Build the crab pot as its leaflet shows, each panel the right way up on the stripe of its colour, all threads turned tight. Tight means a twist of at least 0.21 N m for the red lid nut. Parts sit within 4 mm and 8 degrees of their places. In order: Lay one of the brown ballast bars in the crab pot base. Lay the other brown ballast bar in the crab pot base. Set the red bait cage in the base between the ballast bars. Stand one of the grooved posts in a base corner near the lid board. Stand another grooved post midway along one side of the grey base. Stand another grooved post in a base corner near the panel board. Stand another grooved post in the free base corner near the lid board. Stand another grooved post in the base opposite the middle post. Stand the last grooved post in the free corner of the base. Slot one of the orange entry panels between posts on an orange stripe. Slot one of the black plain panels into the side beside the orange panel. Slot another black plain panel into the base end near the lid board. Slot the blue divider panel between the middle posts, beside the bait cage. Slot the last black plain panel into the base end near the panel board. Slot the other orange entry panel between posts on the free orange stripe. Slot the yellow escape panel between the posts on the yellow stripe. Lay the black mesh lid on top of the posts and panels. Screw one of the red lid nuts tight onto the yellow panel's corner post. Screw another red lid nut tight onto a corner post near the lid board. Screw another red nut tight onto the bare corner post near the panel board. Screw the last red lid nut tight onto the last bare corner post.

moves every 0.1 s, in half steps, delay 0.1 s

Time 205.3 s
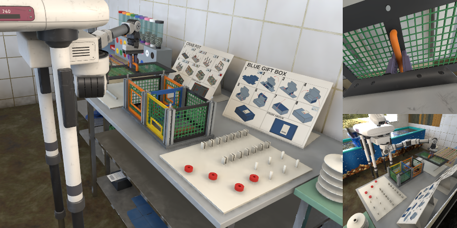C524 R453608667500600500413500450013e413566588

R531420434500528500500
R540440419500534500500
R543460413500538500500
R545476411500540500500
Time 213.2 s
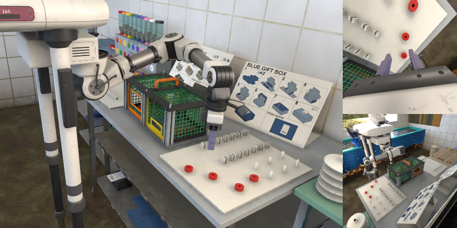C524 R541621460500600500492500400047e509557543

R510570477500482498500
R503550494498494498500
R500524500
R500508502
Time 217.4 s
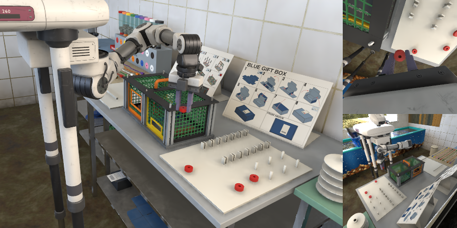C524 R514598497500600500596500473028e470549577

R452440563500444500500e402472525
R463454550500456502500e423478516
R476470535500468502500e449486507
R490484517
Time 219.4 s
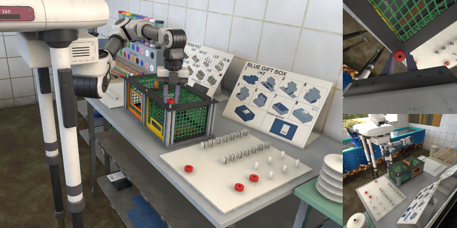C524 R505601510500600501600500508028e453549583

R500516500e505514506
R500514500
R500508500
R500506500
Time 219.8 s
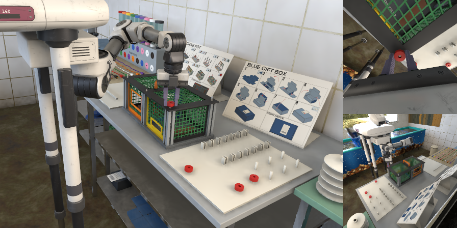C524 R505603510500600501600500508028e453551583

hold
hold
R500504500500488500500
R500504500500476500500
R500502500500470500500
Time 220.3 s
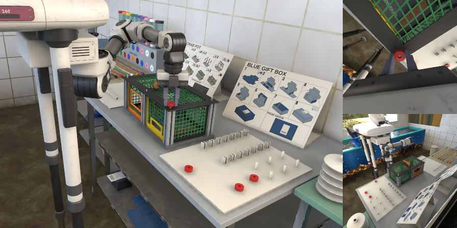C524 R505604510500600501599500516029e453549583

R500502500500478500500
R500500500500528500500
R500500500500584500500e526552513
R500500500500616502500
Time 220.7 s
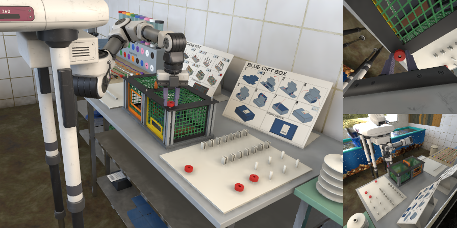C524 R505604510500600501600500496029e454552584

R500500500500624502500
R500500500500624502500e517532506
R500500500500624502500e504510504
R500500500500624502500e502504502
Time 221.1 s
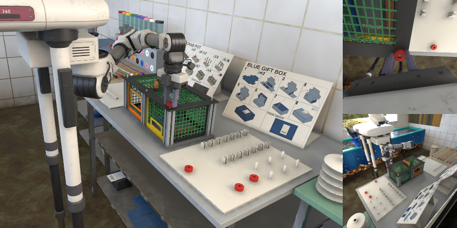C524 R505604510500600500559500419029e458561585

R500500500500624502500e502502500
R502500500500624502500e500492498
R502500500500624500500e498496500
R502500500500624500500e502502500
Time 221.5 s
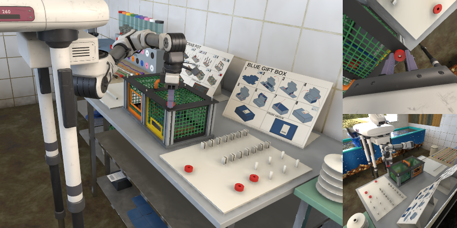C524 R505604510500600500474500403029e458561585

R502500500500624500500e498496500
R502500498500624500500e500496500
R502500498500624500500e504502500
R500500498500624500500e500500500
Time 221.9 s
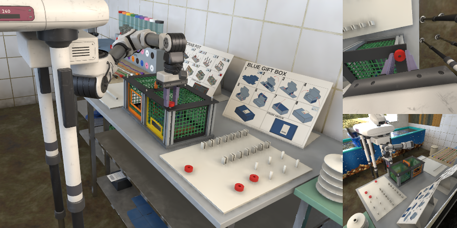C524 R505604510500600501404500471029e458561585

R500500498500624500500e498494498
R500500498500624502500e502500500
R500500498500624502500e502498500
R500500498500624502500e504504502
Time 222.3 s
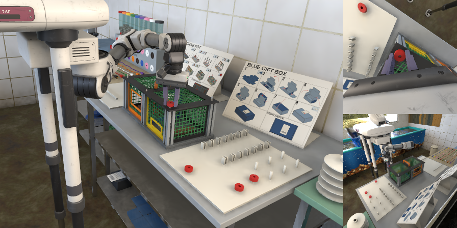C524 R505604510500600501412500547029e458561585

R500500498500624502500e506508501
R500500498500624502500e502500500
R498500498500624502500e498492498
R498500498500624502500e502500500
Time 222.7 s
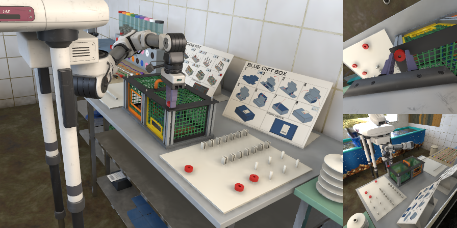C524 R506604510501600500492500600029e458561585

R498500498500624502500e502500500
R498500500500624502500e514518499
R498500500500616502510
R498498500500574502506
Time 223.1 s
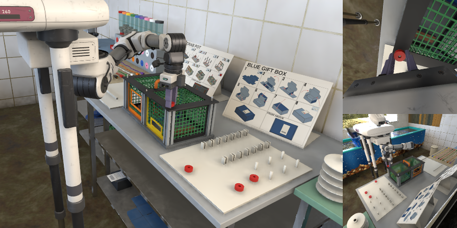C524 R505604510500600500564500577029e461566586

R498498500502528500500
hold
hold
hold
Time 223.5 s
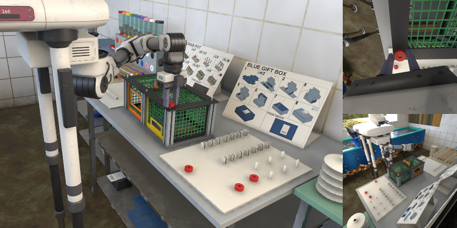C524 R505603510500600501573499569035e462567586

R502502500500492500500
R500500500500450500500
R500500500500404500500e472448499
R500500500500382500500
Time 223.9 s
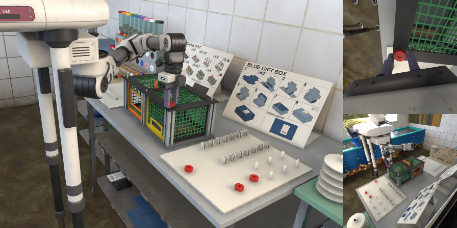C524 R505604510500600501535499594035e459562585

R500500500500378500500
R500500500500376498500e462430486
R500498500500376498500e475456491
R500498500498376498500e489486495
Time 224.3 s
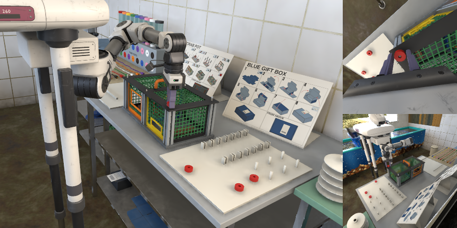C524 R505604510500600501459499591035e453549583

R502500500498376500500e498502502
R500502500500376500500e500500500
R498500500500378500500e502506502
R500500500500378500500e500502502
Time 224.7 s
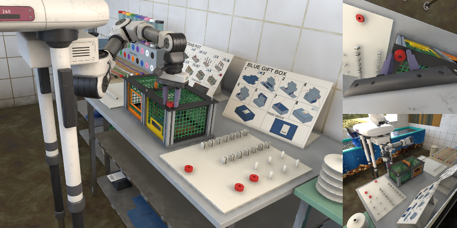C524 R505604510500600501403500525035e453550583

R500500500500376500500e498494498
R500500500500376500500e498496498
R500500500500376498500e502510504
R500500500500376498500e502508502
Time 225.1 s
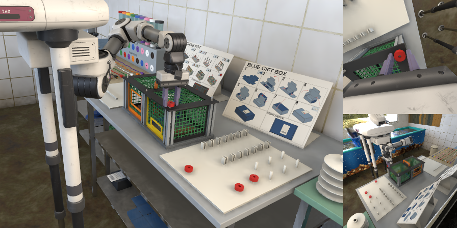C524 R505604510500600500428500431035e453550583

R500500500500376500500e498496498
R500500500500376500500e500496498
R500500500500376500500e502500500
R500500500500378500500e498494498
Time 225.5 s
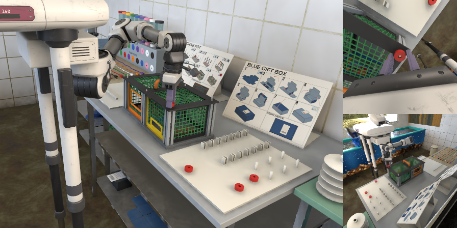C524 R505604510500600500498500400035e453549583

R500500500500378500500e498496498
R500500500500376500500e504506500
R500500500500376500500e504508502
R500500500502376500500e500496498
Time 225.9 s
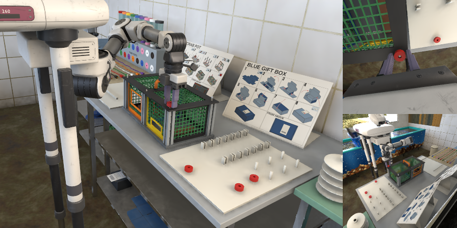C524 R505604510500600500576500435035e453550583

R500500500502376500500e498494498
R500500500500376500500e487474491
R500500500500384498486
R500500500500426500500
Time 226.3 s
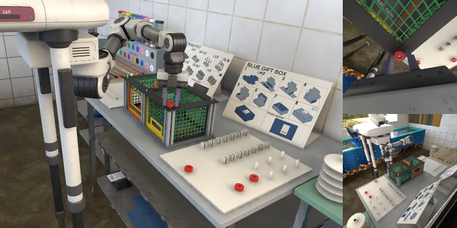C524 R505604510500600501597500525035e450544581

R500500500500472500500
hold
R500500500
hold
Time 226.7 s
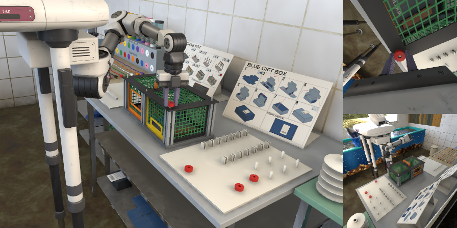C524 R505604510500600500595500530028e449541580

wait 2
R500500500500550500490e516534514
R500500500500598500500
R500500500500620500500e537574522
R500500500500622500500
